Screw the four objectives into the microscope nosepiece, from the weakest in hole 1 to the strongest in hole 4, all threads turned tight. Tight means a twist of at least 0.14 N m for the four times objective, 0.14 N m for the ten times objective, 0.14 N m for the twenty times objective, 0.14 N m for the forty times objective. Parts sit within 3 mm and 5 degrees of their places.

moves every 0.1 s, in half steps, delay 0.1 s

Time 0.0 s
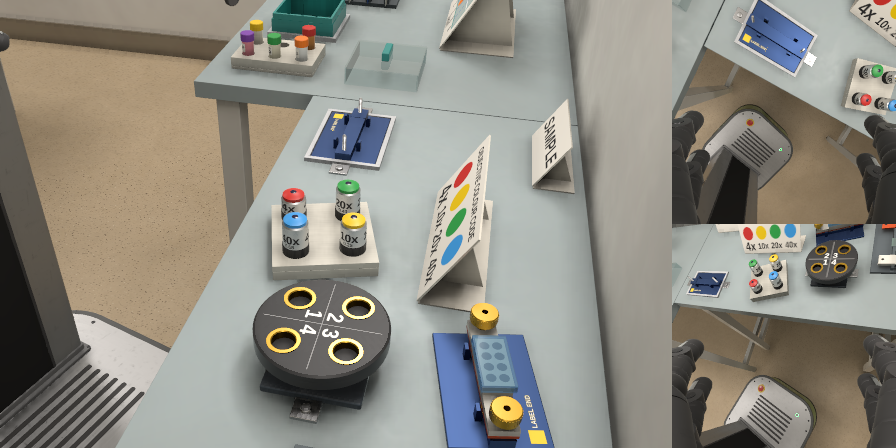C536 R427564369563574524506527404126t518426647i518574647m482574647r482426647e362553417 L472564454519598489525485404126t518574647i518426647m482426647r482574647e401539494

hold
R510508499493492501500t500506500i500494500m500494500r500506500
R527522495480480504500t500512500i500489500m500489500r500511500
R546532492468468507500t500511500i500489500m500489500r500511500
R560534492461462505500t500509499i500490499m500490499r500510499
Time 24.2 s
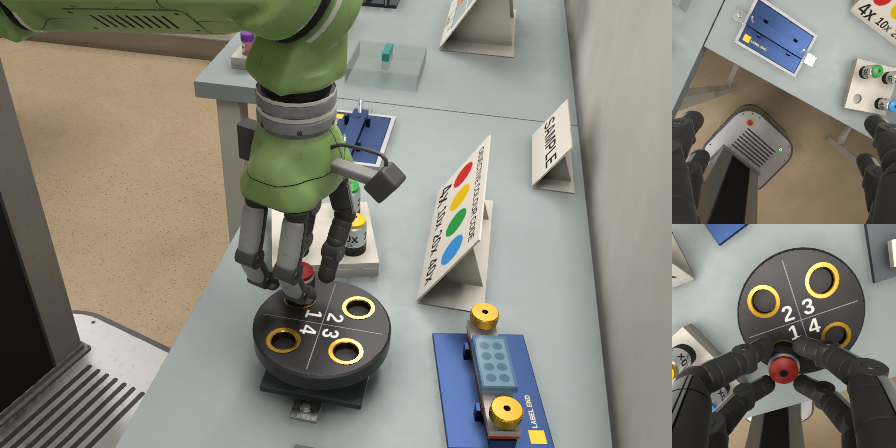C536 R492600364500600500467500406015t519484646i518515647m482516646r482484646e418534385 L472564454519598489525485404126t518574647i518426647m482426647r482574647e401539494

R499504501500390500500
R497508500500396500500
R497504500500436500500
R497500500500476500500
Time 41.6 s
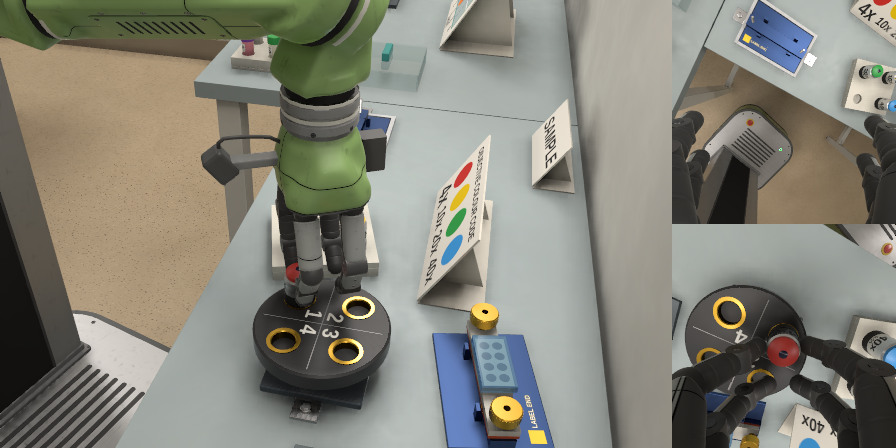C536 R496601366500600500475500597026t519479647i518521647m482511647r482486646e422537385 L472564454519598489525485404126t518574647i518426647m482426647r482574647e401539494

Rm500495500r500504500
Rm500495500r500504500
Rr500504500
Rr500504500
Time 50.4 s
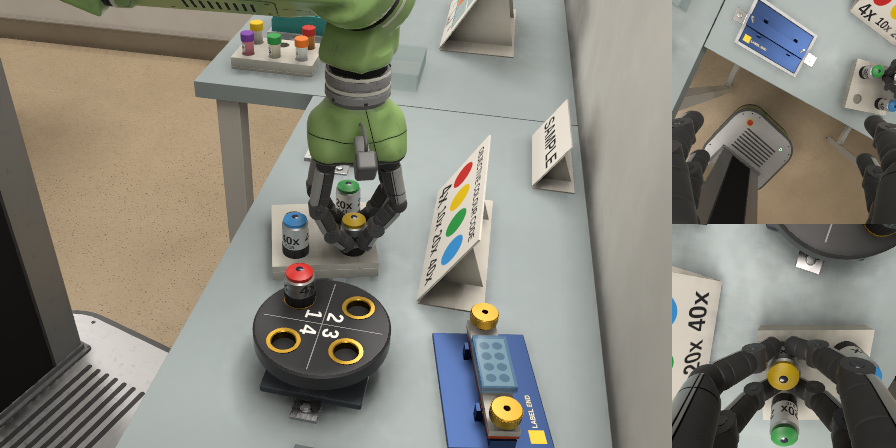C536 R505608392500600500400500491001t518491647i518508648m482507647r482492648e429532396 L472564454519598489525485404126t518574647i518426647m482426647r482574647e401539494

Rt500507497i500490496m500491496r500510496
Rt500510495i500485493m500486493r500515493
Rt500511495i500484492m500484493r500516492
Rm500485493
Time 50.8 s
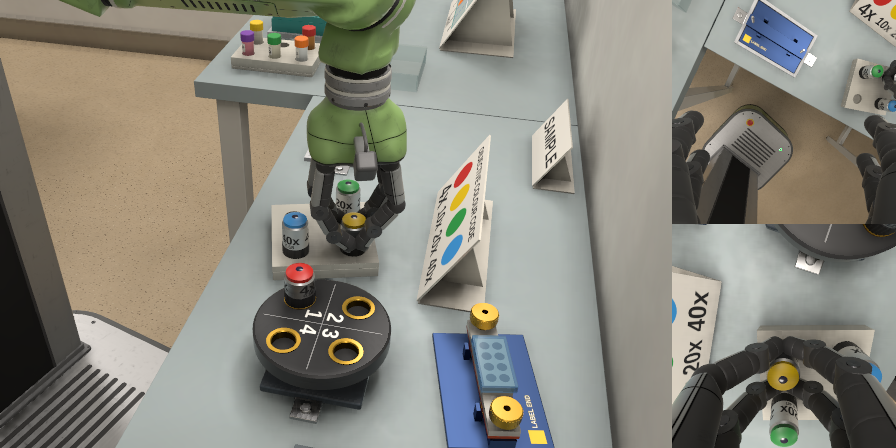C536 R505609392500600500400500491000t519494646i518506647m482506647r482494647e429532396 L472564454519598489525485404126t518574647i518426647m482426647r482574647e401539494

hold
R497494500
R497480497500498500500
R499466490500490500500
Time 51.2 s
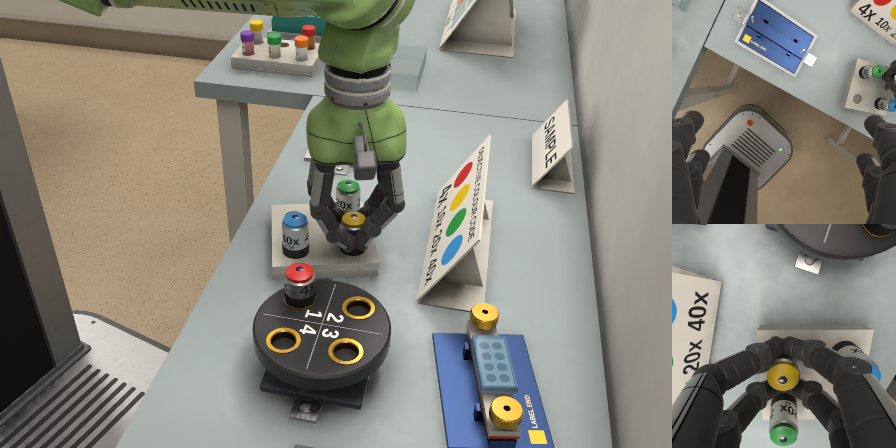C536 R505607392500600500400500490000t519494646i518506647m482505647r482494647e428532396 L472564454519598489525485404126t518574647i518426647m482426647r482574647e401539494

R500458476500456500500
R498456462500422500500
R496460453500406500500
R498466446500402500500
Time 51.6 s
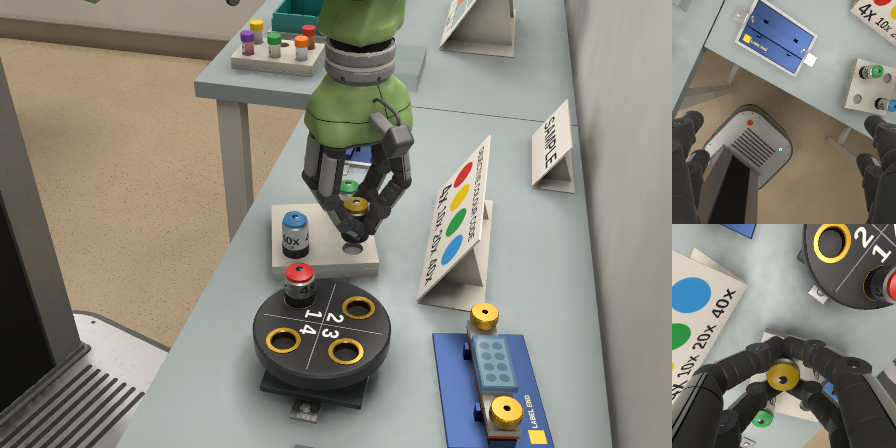C536 R505598385501600500417501445000t519494646i518506647m482505647r482494647e428530392 L472564454519598489525485404126t518574647i518426647m482426647r482574647e401539494

R498474443499402501500
R498476443499402501500
R497480442499402501500
R498486440500402500500
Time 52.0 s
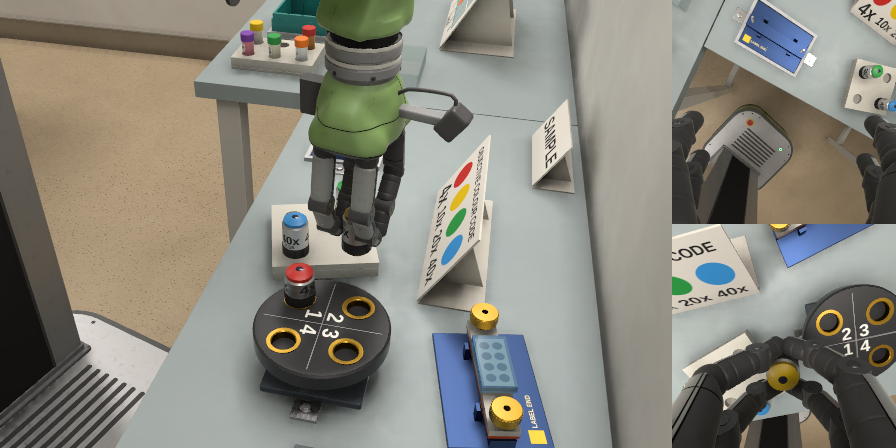C536 R505594372500600500475500403000t519494646i518506647m482505647r482494647e429525387 L472564454519598489525485404126t518574647i518426647m482426647r482574647e401539494

R498498443500402500500
R499508448500408500500
R498518467500436500500
R498520486499468499500
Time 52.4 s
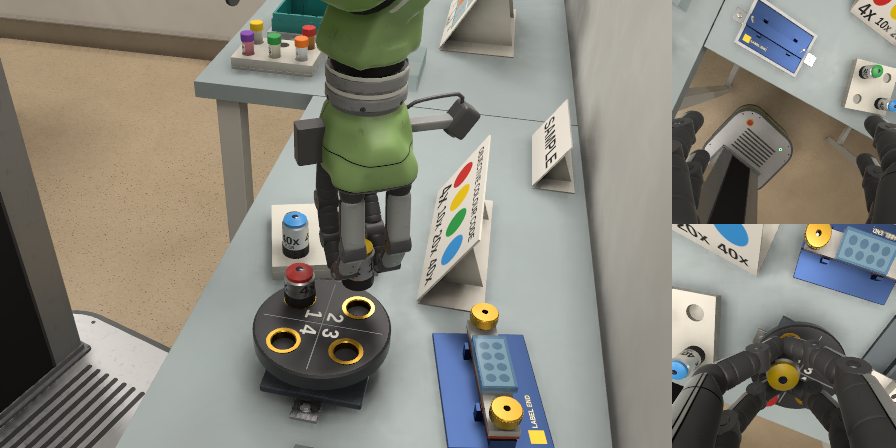C536 R505596361500600500537500407000t519494646i518506647m482505647r482494647e431521381 L472564454519598489525485404126t518574647i518426647m482426647r482574647e400539494

R496514498499488499500
R499502501
R499498501500500500500
hold
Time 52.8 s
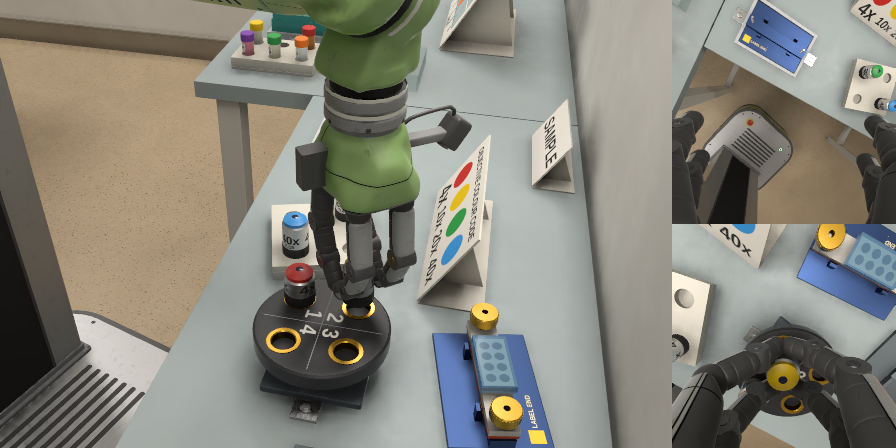C536 R505598361500600500542500409000t519494646i518506647m482505647r482494647e431522381 L472564454519598489525485404126t518574647i518426647m482426647r482574647e400539494

hold
R497502500
R499506501
R499506501
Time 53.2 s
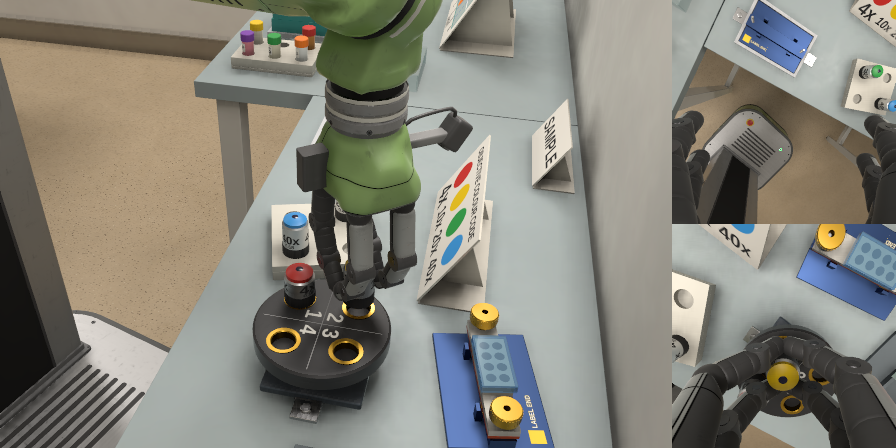C536 R505599361500600500542500409000t519494646i518506647m482505647r482494647e432522381 L472564454519598489525485404126t518574647i518426647m482426647r482574647e401539494

R499506501
R497504500
R496504501
R497502500
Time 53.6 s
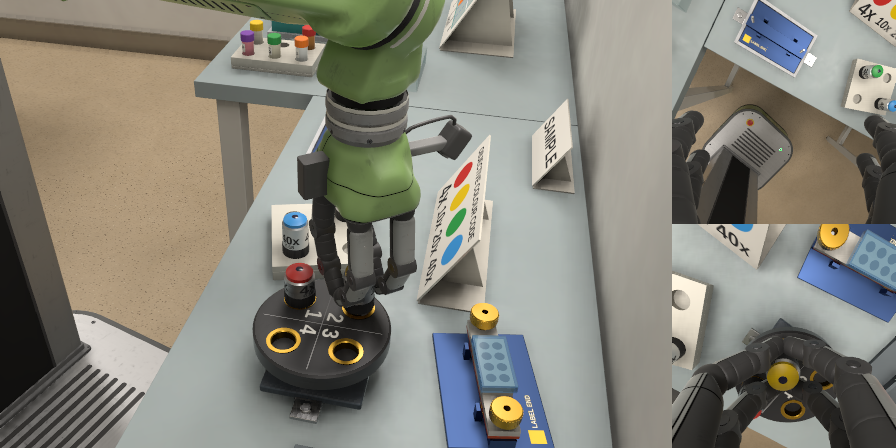C536 R505600361500600500542500409000t519494646i518506647m482505647r482494647e432522381 L472564454519598489525485404126t518574647i518426647m482426647r482574647e400539494

R497502500500504500500
R496500501500522500500
R496500501500548500500
R497500500500580500500
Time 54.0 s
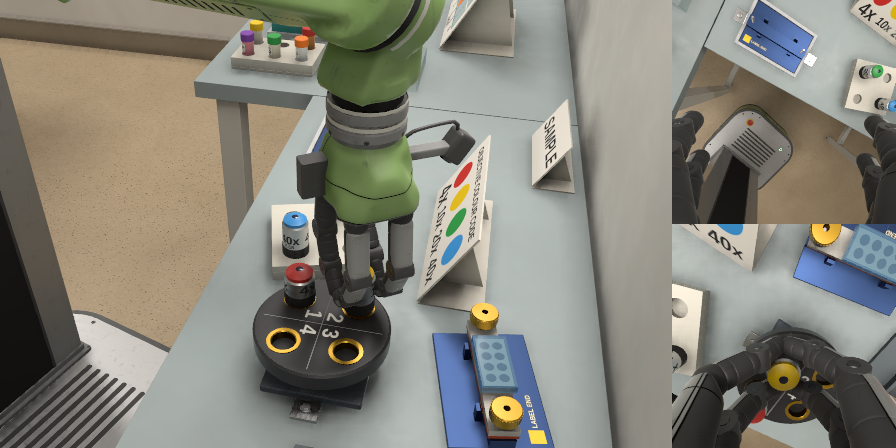C536 R505600361500600500525500403000t519494646i518506647m482506647r482494647e432523381 L472564454519598489525485404126t518574647i518426647m482426647r482574647e400539494

R497500500500604500500
R496500501500614500500
R496500501500616500500
R496500501500616500500
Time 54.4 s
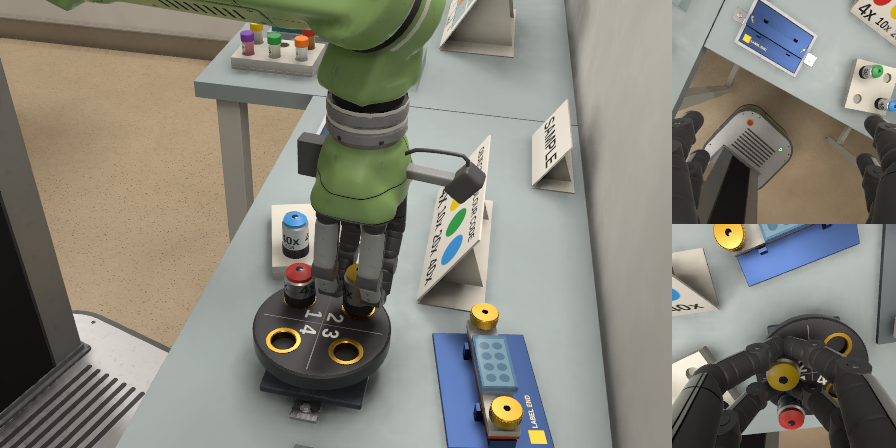C536 R505600361500600500447500415000t519494646i518505647m482505647r482494647e432525381 L472564454519598489525485404126t518574647i518426647m482426647r482574647e401539494

R496500501499616499500
R497500500499616499500
R497500500501618499500
R497500500501618499500
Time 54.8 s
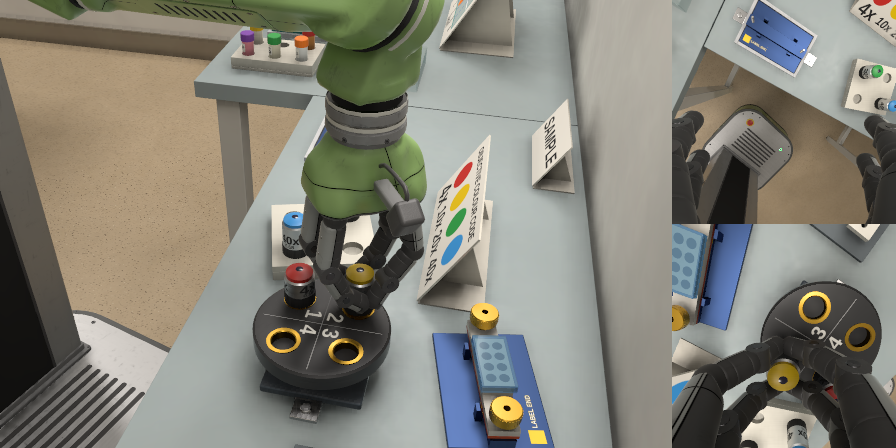C536 R505600361500600500401500487000t519494646i518505647m482505647r482494647e431527381 L472564454519598489525485404126t518574647i518426647m482426647r482574647e400539494

R497500500500618500500
R497500500500616500500
R497500500500616500500
R497500500500616500500
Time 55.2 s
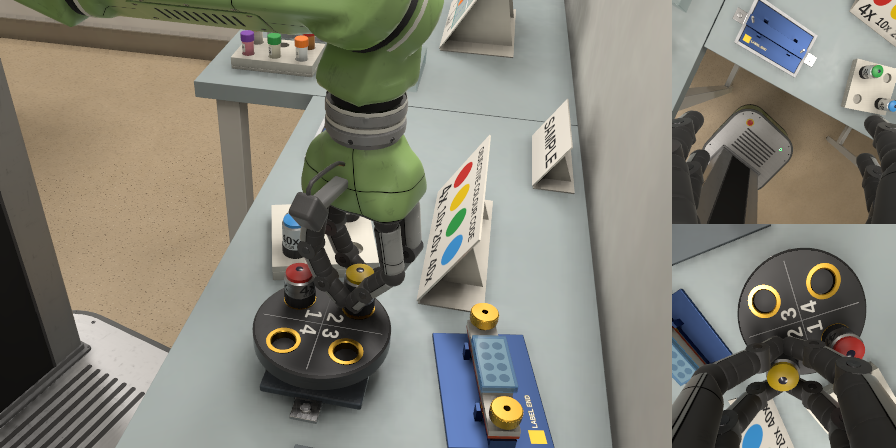C536 R505600361500600500426500568000t519494646i518505647m482505647r482494647e431529382 L472564454519598489525485404126t518574647i518426647m482426647r482574647e401539494

R497500500500616500500
R497500500500618500500
R497500500500618500500
R497500500500618500500
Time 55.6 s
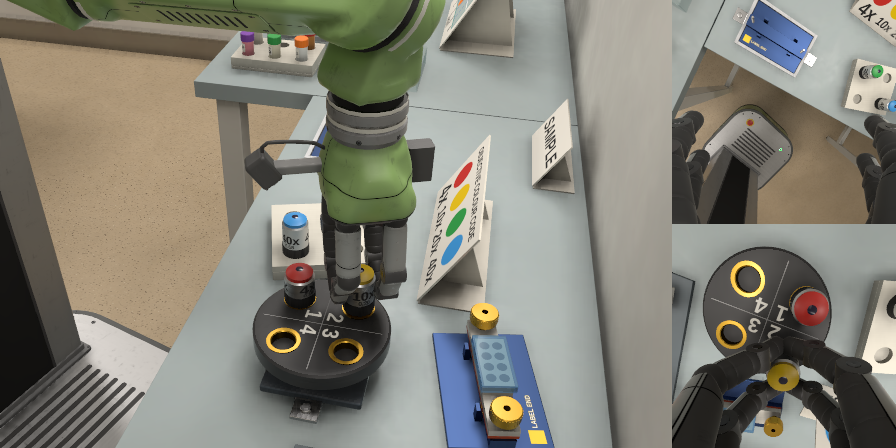C536 R505600361500600500505500600000t519494646i518505647m482506647r482494647e431530382 L472564454519598489525485404126t518574647i518426647m482426647r482574647e401539494

R497500500501616499500
R496500498501616499500
R496500498500616500500
R497498500500618500500
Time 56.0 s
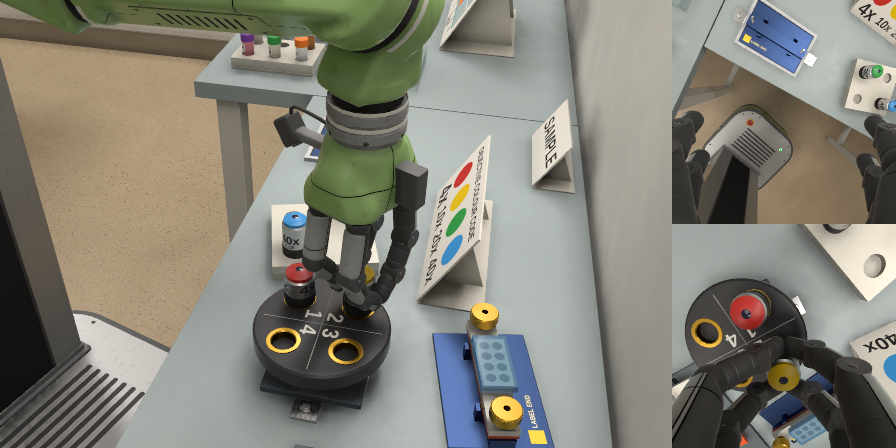C536 R505600361500600500580500560000t519494646i518505647m482506647r482495647e431531382 L472564454519598489525485404126t518574647i518426647m482426647r482574647e400539494

R497496500500618500500
R497494500500618500500
R497492500501616499500
R497492500500616497500
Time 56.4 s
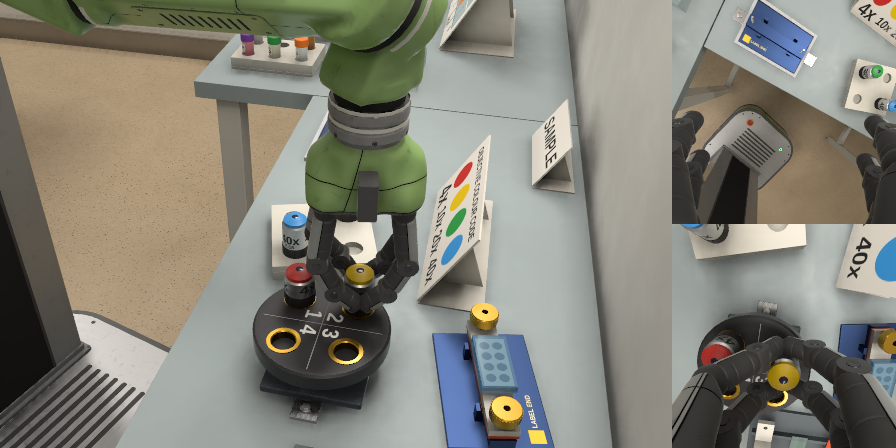C536 R505600361500600500597500477000t519494646i518505647m482506647r482494647e431531382 L472564454519598489525485404126t518574647i518426647m482426647r482574647e400539494

R497490500499608499500
R497490500500568500500
hold
R497492500
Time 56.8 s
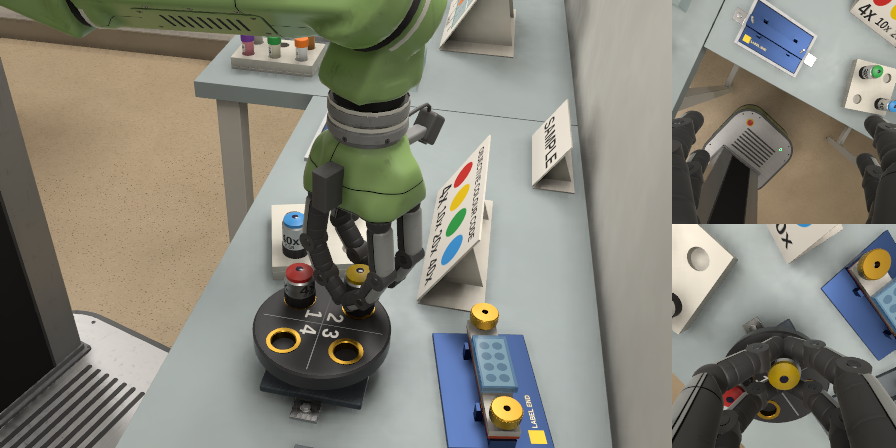C536 R505600361499600500573501432000t519494646i518506647m482506647r482494647e431531382 L472564454519598489525485404126t518574647i518426647m482426647r482574647e400539494

R497492500499500499500
hold
hold
hold
R497492500501494499500t499504497i500491495m500491495r500509495
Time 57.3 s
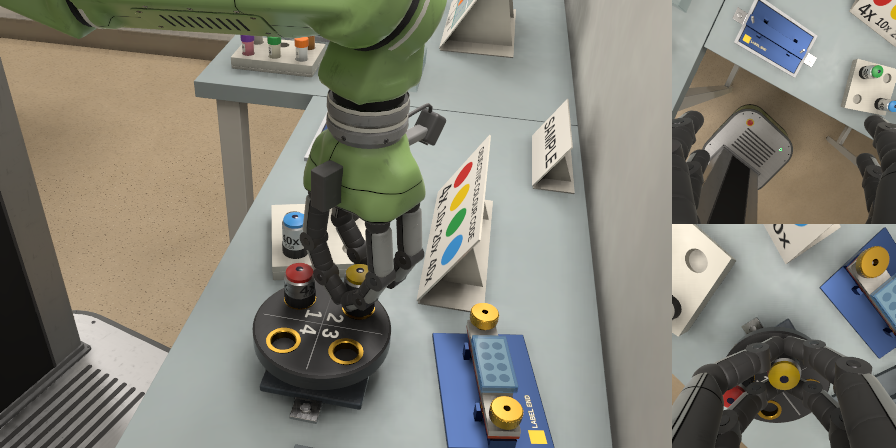C536 R505600361500600500573500431000t519494646i518506647m482506647r482495647e431532382 L472564454519598489525485404126t518574647i518426647m482426647r482574647e400539494

R497488500501474499500t499496499i500502498m500502498r500498498
R497484500500450500500t499491501i500509500m500509500r500491500
R497486500499418499500t500490501i500509500m500510500r500491500
R497492500500392500500t500492501i500508500m500509501
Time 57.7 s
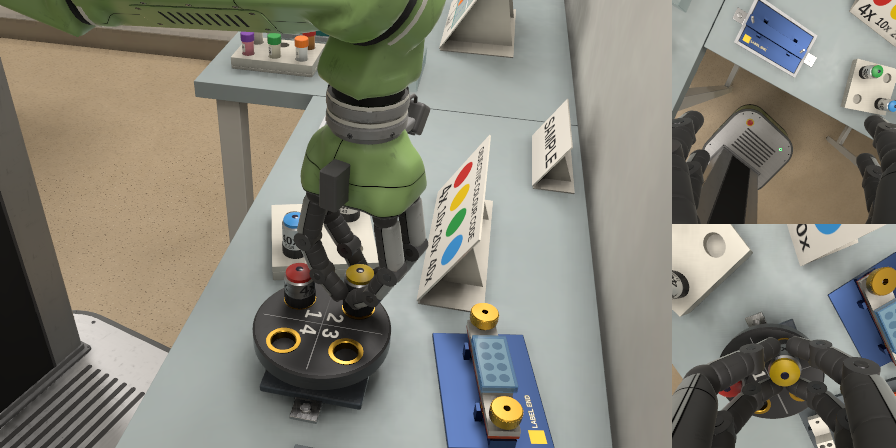C536 R505598361500600500592500462011t518486647i518513647m482512646r482488646e430532382 L472564454519598489525485404126t518574647i518426647m482426647r482574647e400539494

R497498500500384500500t500498500i500503500m500504500
R500498500500382500500m500501500
R499500501500380500500i500499500m500499500
R500498500500382500500
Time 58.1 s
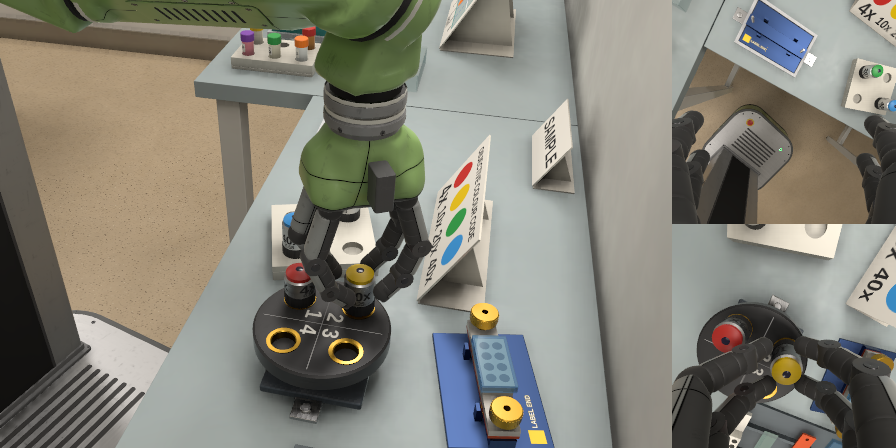C536 R505598361500600500588500547016t518484647i518516647m482516646r482485646e430531382 L472564454519598489525485404126t518574647i518426647m482426647r482574647e401539494

R497498500500382500500
R497498500500382500500
R497498500500380500500
R497498500500382500500
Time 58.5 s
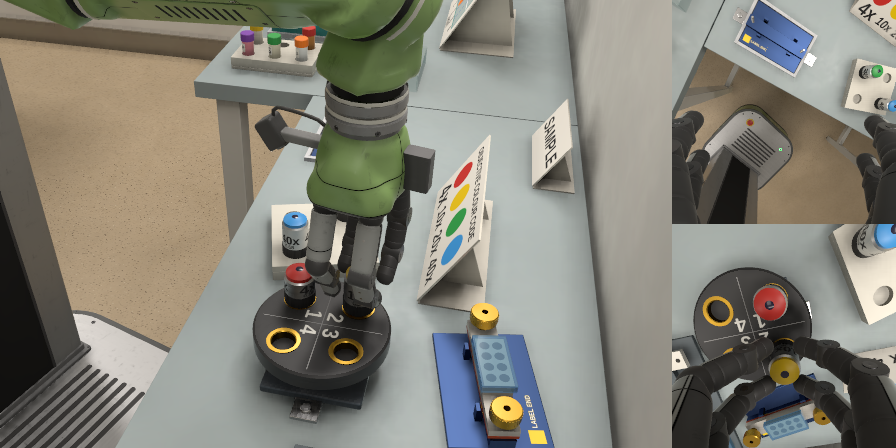C536 R505598361500600500519500598015t518484647i518516646m482516646r482485646e431530381 L472564454519598489525485404126t518574647i518426647m482426647r482574647e400539494

R497498500500382500500
R499498501499380499500
R499498501499380499500
R496498501499382501500
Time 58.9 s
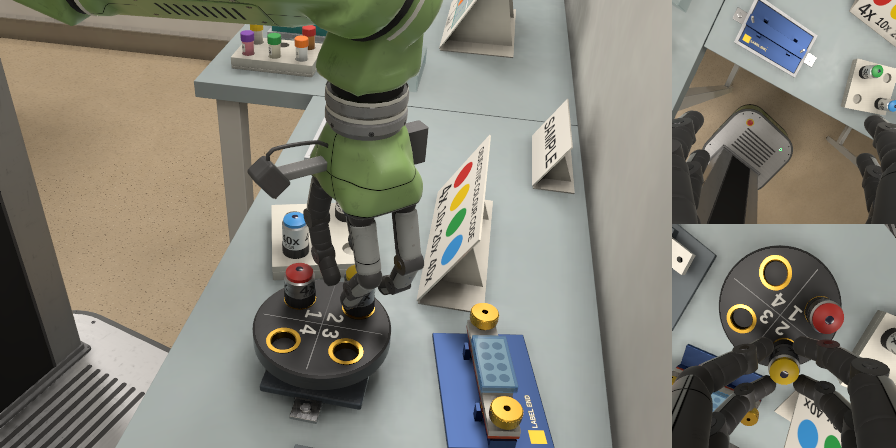C536 R505598361500600500435500576015t518484647i518515646m482515646r482485646e431529382 L472564454519598489525485404126t518574647i518426647m482426647r482574647e401539494

R497498500499382501500
R497498500500382500500
R497498500500382500500
R497498500500382500500
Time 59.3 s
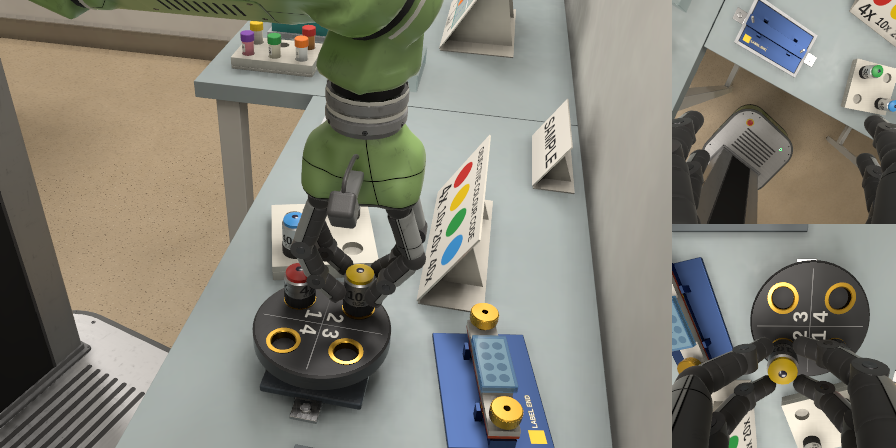C536 R505598361500600500400500498015t518484647i518515646m482515646r482485646e431527382 L472564454519598489525485404126t518574647i518426647m482426647r482574647e401539494

R499498501500382500500
R499500501500382500500
R499498501500382500500
R497498500500382500500
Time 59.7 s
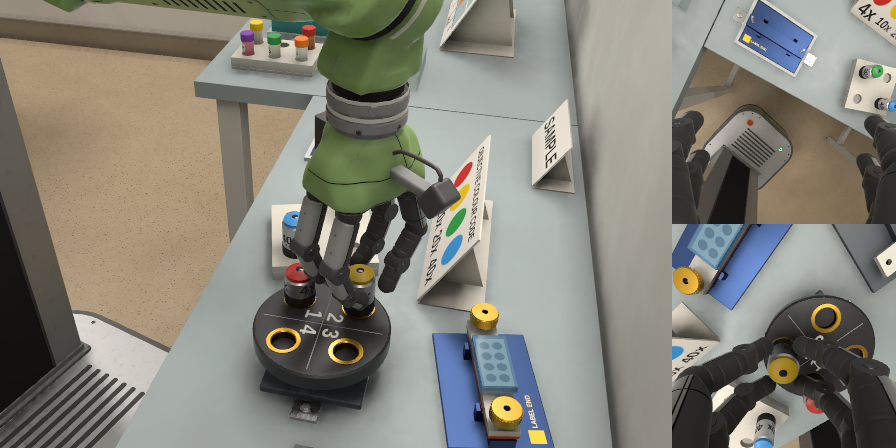C536 R505598361500600500439500421015t518484647i518515646m482515646r482485646e431525382 L472564454519598489525485404126t518574647i518426647m482426647r482574647e401539494

R497498500500380500500
R497500500500382500500
R497504500500382500500
R497506500500390500500
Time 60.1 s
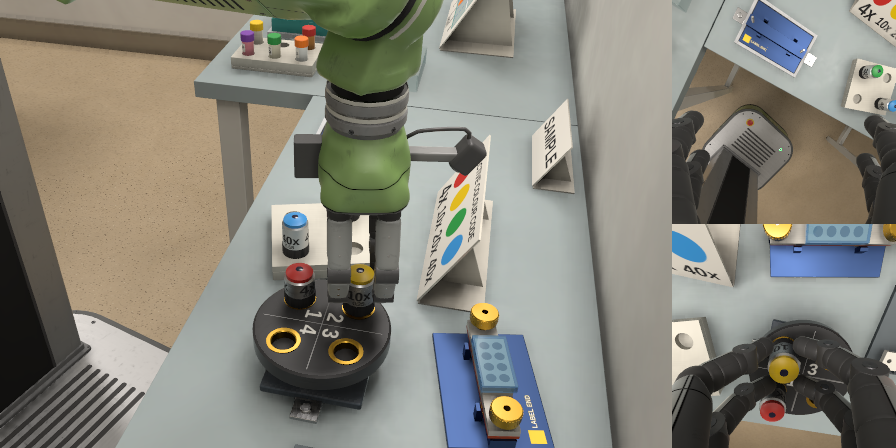C536 R505599361500600500523500403015t518484647i518515646m482515646r482485646e431523381 L472564454519598489525485404126t518574647i518426647m482426647r482574647e401539494

R497504500500432500500
R497500500500474500500
hold
hold
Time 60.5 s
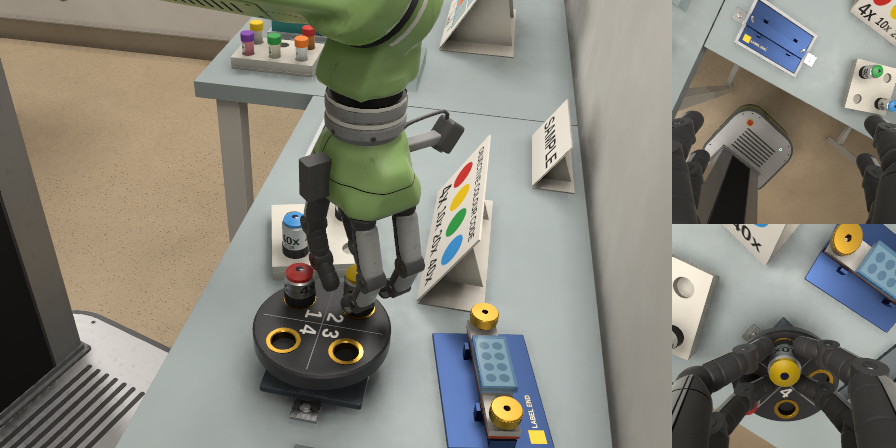C536 R505599361500600500552500415015t518484647i518515646m482515646r482485646e432522381 L472564454519598489525485404126t518574647i518426647m482426647r482574647e401539494

Rt500503500i500498500m500498500r500502500
Rt500505500i500495500m500495500r500504500
Rt500505500r500504500
Rt500505500i500495500m500495500r500504500
Rt500505500i500499500m500495500r500504500
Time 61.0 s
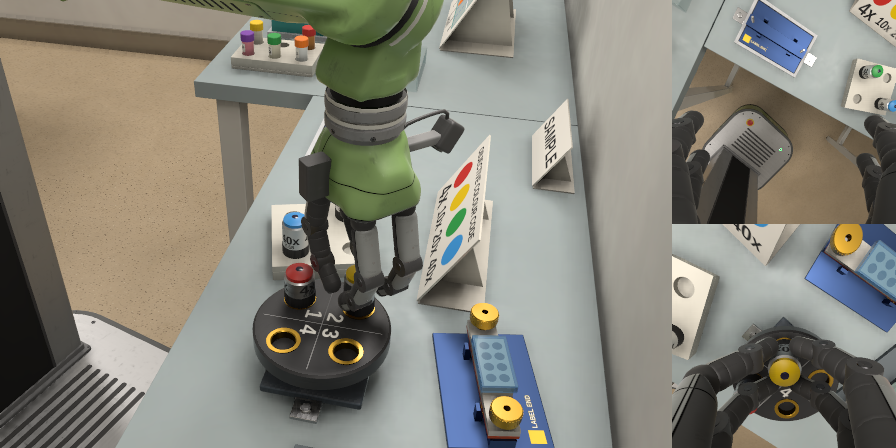C536 R505599361500600500552500414006t518489647i518512647m482511647r482489646e432522381 L472564454519598489525485404126t518574647i518426647m482426647r482574647e401539494

Rt500499500m500495500r500504500
Ri500501499m500495500r500505500
hold
Rt500504499i500495499m500497499r500502499
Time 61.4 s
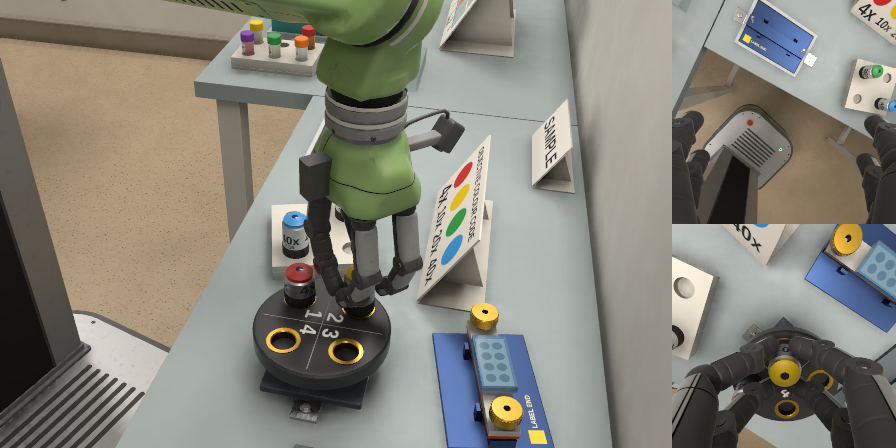C536 R505599361500600500552500414008t518489647i518512646m482507647r482493647e432522381 L472564454519598489525485404126t518574647i518426647m482426647r482574647e400539494

Rt500508497i500490497m500492496r500507496
R499498501500504500500t500509497i500489496m500491495r500508495
R500498500500520500500t500507497
R500498500501540499500t500506497i500491496m500490495r500509496
R499496501501572499500t500504498i500493497m500491496r500507497
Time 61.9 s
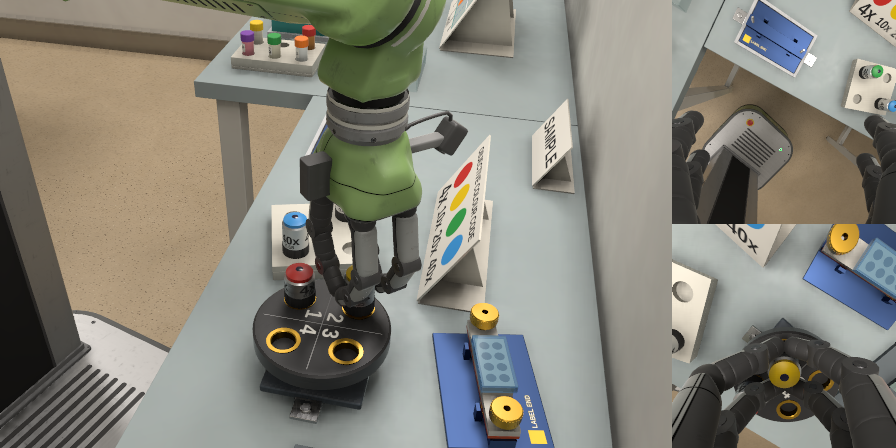C536 R505600361500600500542500409000t519494645i518507645m482506646r482494645e432523381 L472564454519598489525485404126t518574647i518426647m482426647r482574647e400539494

R499496501500598500500
R499496501500608500500t499505498r500508497
R499496501499610499500i500492497m500489495r500509496
R499498501499612499500t499506497i500491496m500488494r500511495
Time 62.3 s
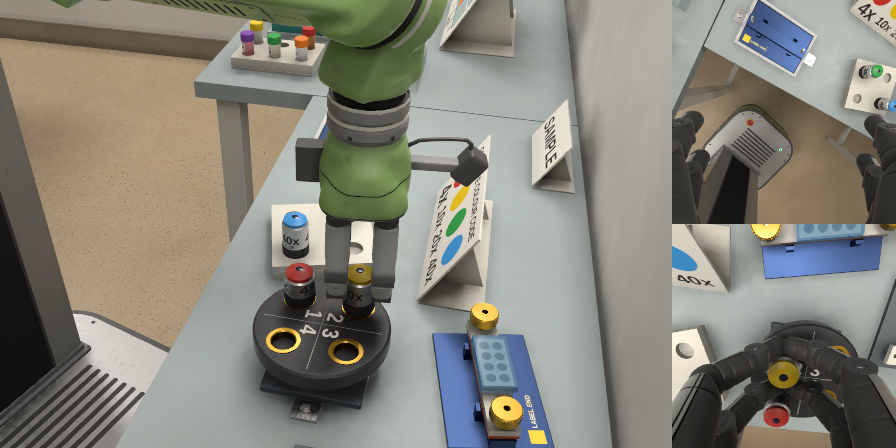C536 R505600361500600500472500404000t519494645i518507645m482506646r482494646e432525381 L472564454519598489525485404126t518574647i518426647m482426647r482574647e400539494

R499498501500612500500t500507497i500490496m500487494
R497496500500612500500r500511495
R497496500500610500500
R499498501500610500500
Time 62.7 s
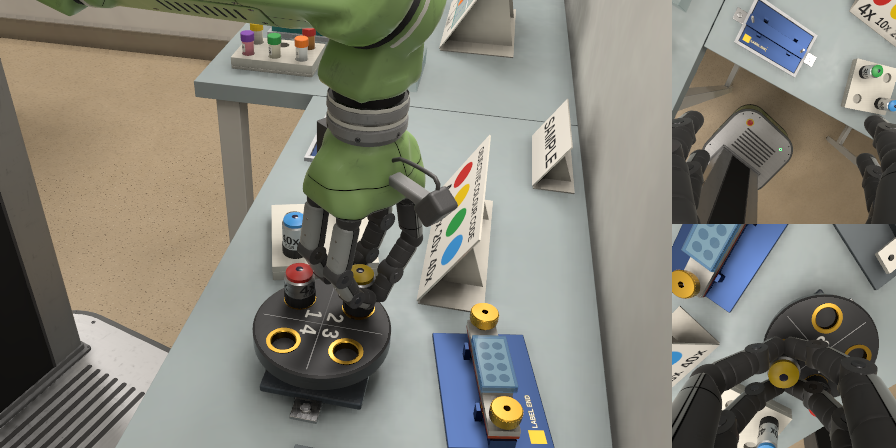C536 R505600361500600500410500456000t519494645i518506645m482506646r482494645e431527381 L472564454519598489525485404126t518574647i518426647m482426647r482574647e400539494

R499498501499610499500i500490495
R497498500499612499500
R497498500500612500500
R499498499501612499500
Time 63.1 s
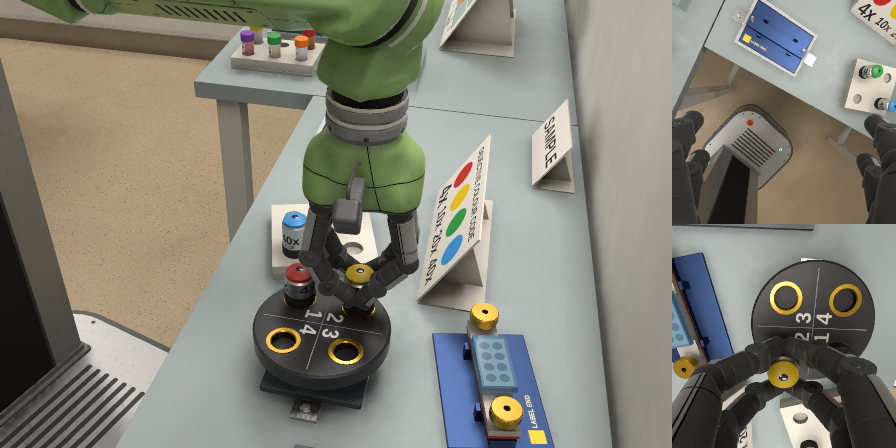C536 R505600361500600500407500537000t519494645i518506645m482506646r482494645e431528382 L472564454519598489525485404126t518574647i518426647m482426647r482574647e400539494

R499498499500610500500
R497496500500610500500
R497496500500610500500
R497498500500612500500
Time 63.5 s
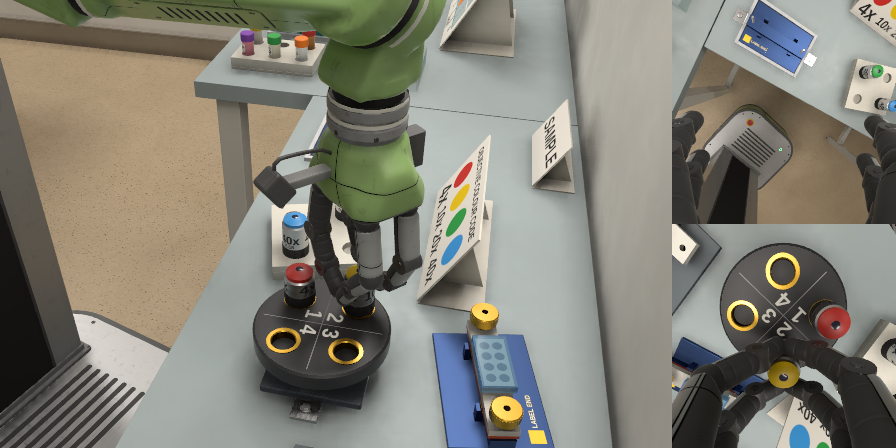C536 R505600361500600500464500593000t519494645i518506645m482506646r482494645e431530382 L472564454519598489525485404126t518574647i518426647m482426647r482574647e401539494

R497498500500612500500
R497496500500610500500
R497498500500612500500
R497498500500612500500
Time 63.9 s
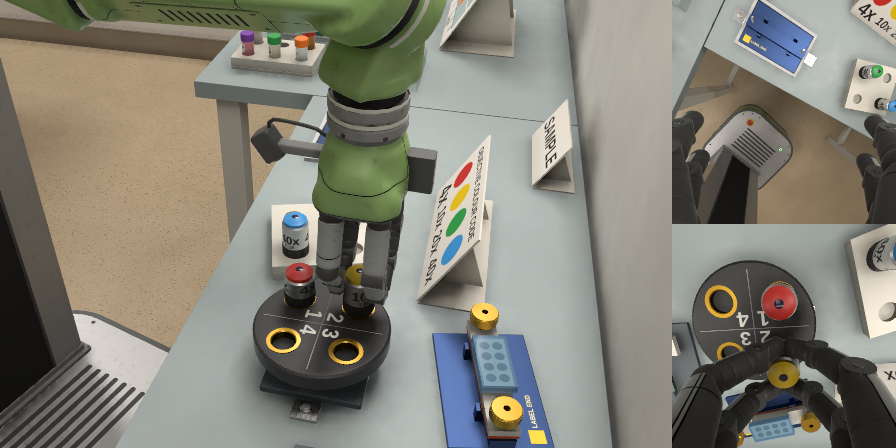C536 R505600361500600500545500589000t519494645i518506645m482506646r482494645e431530382 L472564454519598489525485404126t518574647i518426647m482426647r482574647e400539494

R497496500501612499500
R497498500500612497500
R497498500500610500500
R497496500500610500500
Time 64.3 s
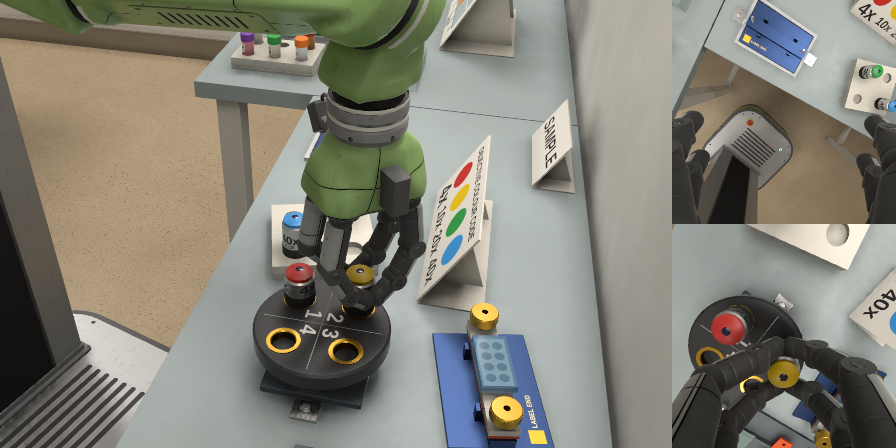C536 R505600361500600500597500526000t519494645i518506645m482506646r482494645e431531382 L472564454519598489525485404126t518574647i518426647m482426647r482574647e400539494

R497498500500610500500
R497498500500612500500
R497496500500604500500
R497498500501564499500
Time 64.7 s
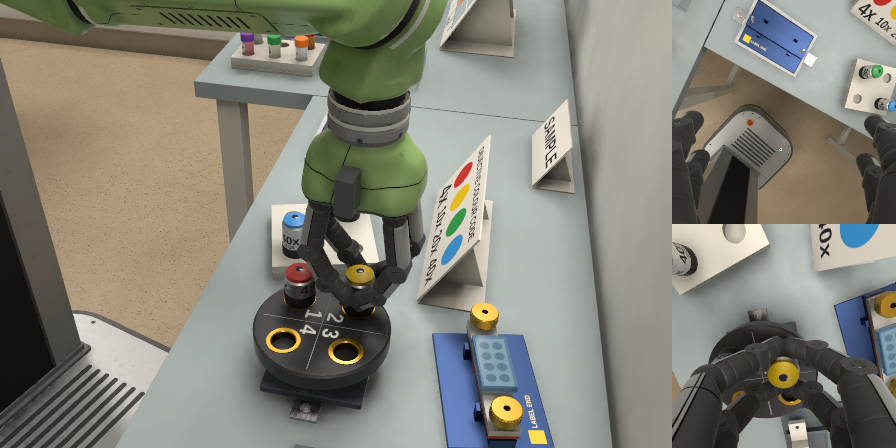C536 R505600361500600500585500447000t519494645i518506645m482506646r482494645e431531381 L472564454519598489525485404126t518574647i518426647m482426647r482574647e400539494

R499498501500524497500
R499496501499504499500t499506498i500492497m500489495r500510496
Rt499504498i500494497m500491496r500508497
Rr500507497
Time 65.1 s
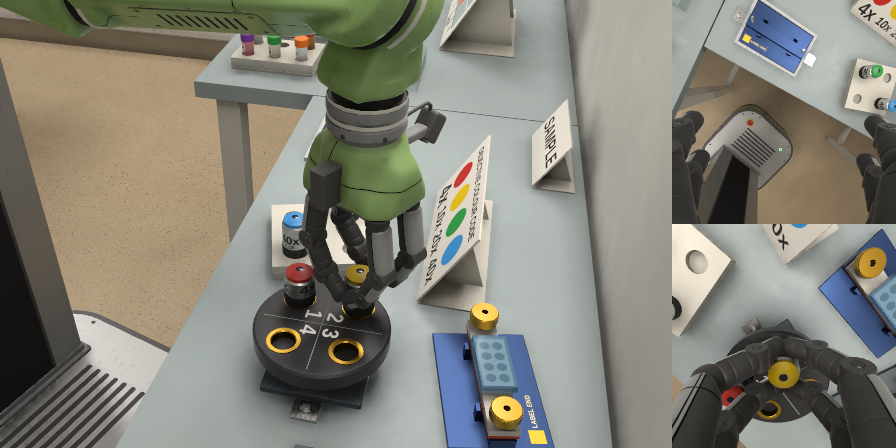C536 R505600361500600500573500431000t519494646i518507645m482506646r482494646e431532382 L472564454519598489525485404126t518574647i518426647m482426647r482574647e400539494

Rt500501499i500497498m500496497r500504498
R497496500500494500500t500495500i500504500m500504499r500496500
R497492500500474500500t500491501i500508501m500509500r500492501
R499490501500452500500t499491501i500509501m500509501r500491501
R497492503500420500500i500507501m500508501r500492501
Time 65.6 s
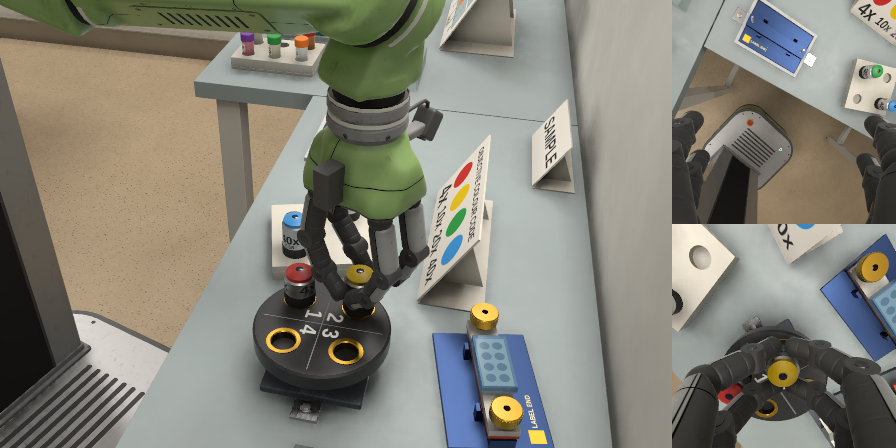C536 R505599361500600500581500442009t519487646i518512646m482511646r482489646e431531382 L472564454519598489525485404126t518574647i518426647m482426647r482574647e400539494

R496496501500394500500i500503500m500503500r500497500
R497498500500384500500t501500500m500501500
R497500500500382500500t500501500i500499500
R497500500499382501500
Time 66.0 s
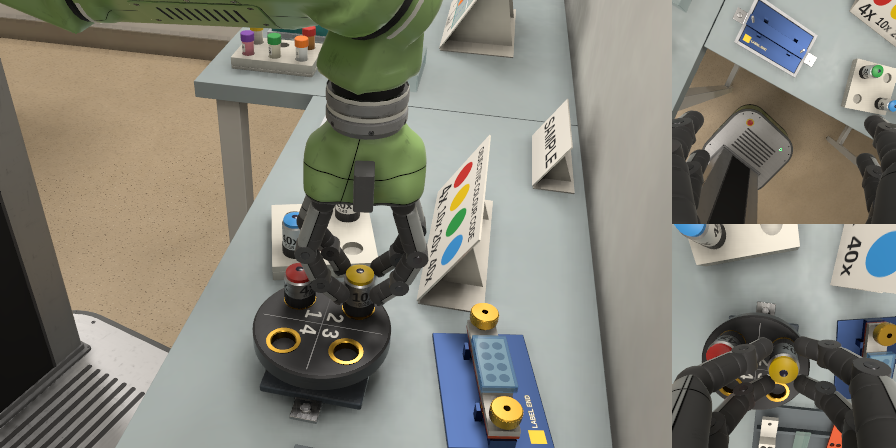C536 R505598361501600500599499516016t519484647i518516646m482516646r482484647e431531382 L472564454519598489525485404126t518574647i518426647m482426647r482574647e400539494

R497500500499382501500
R499498501500382500500
R497498500500382500500
R497496500500380500500
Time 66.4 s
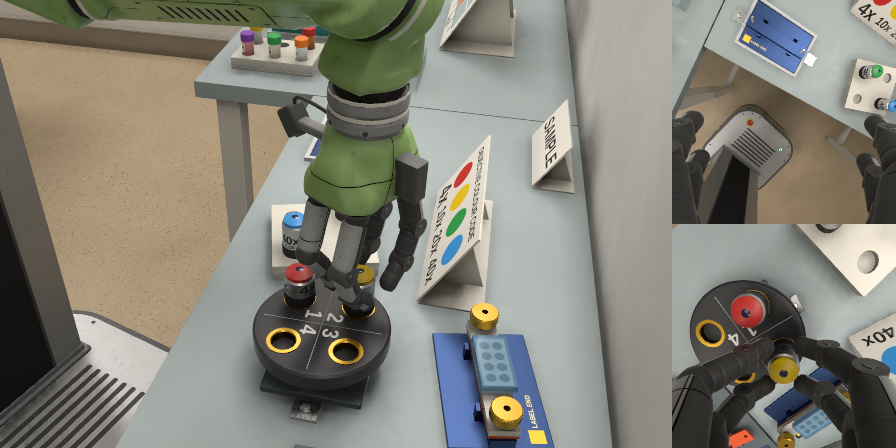C536 R505599361500600500550500586015t518485646i518515646m482516646r482484647e431530382 L472564454519598489525485404126t518574647i518426647m482426647r482574647e401539494

R497498500500380500500
R497498500500380500500
R497500500500382500500
R499498501500382500500
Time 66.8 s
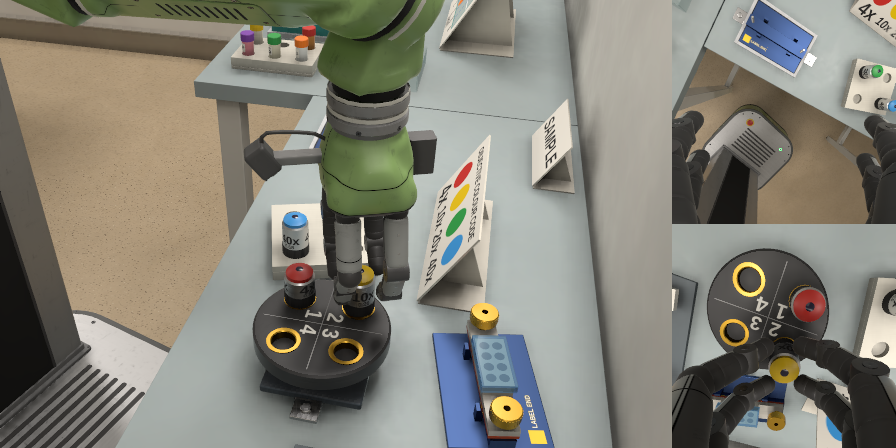C536 R505598361500600500463500593015t518485646i518515646m482516646r482484647e431529381 L472564454519598489525485404126t518574647i518426647m482426647r482574647e401539494

R499498501499382499500
R499498501499380499500
R496500501500380500500
R497498500500382500500
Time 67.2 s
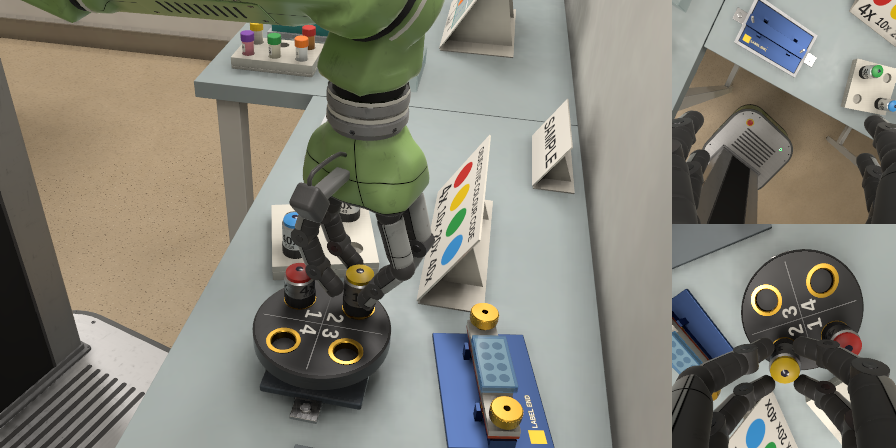C536 R505598361500600500405500530015t518485646i518515646m482516646r482484647e431528381 L472564454519598489525485404126t518574647i518426647m482426647r482574647e400539494

R497498500500382500500
R497498500499382499500
R497498500499382499500
R497498500500380500500
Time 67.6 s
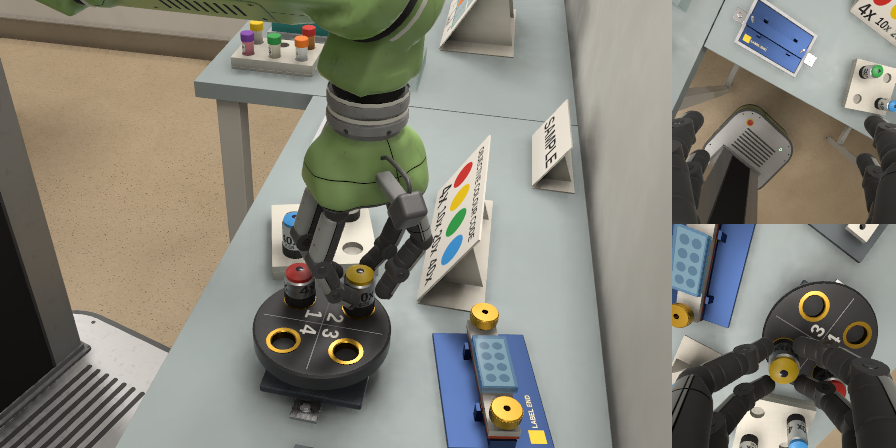C536 R505598361500600500416500445015t518485646i518515646m482516646r482484647e431526382 L472564454519598489525485404126t518574647i518426647m482426647r482574647e401539494

R499498501500380500500e507478499 Le501502499
R500498500500382500500
R497500500500382500500
R497504500500380500500
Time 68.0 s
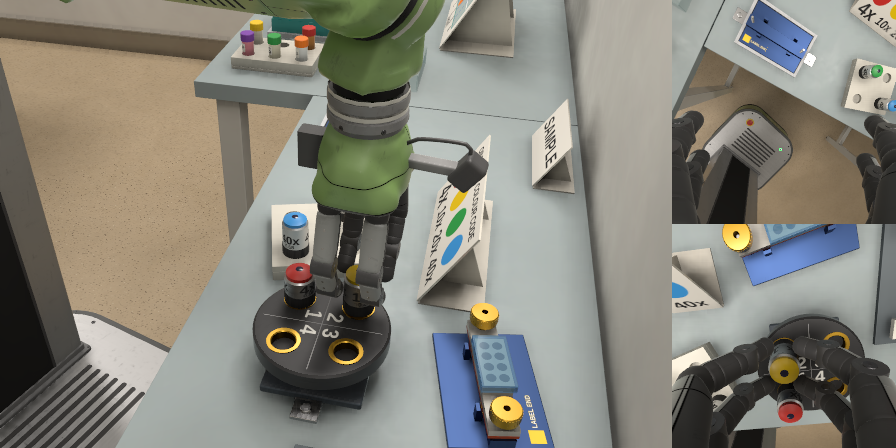C536 R505598361500600500491500400015t518485646i518515646m482516646r482484647e432522381 L472564454519598489525485404126t518574647i518426647m482426647r482574647e401539494

R497506500500390500500
R499504501499432499500
R497500500500476500500
R496500501500496500500
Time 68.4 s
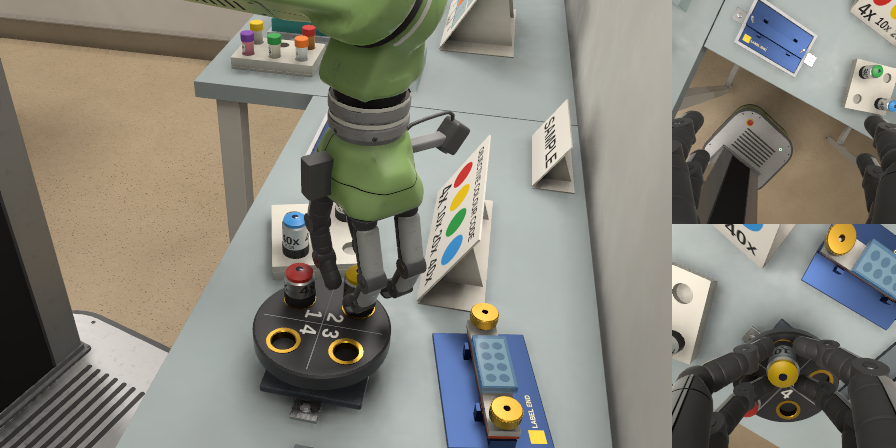C536 R505600361500600500552500415015t518485646i518515646m482516646r482484647e432521381 L472564454519598489525485404126t518574647i518426647m482426647r482574647e401539494

R497498500
hold
Rt500502500i500498500m500498500r500503500
Rt500505500i500496500m500496500r500505500
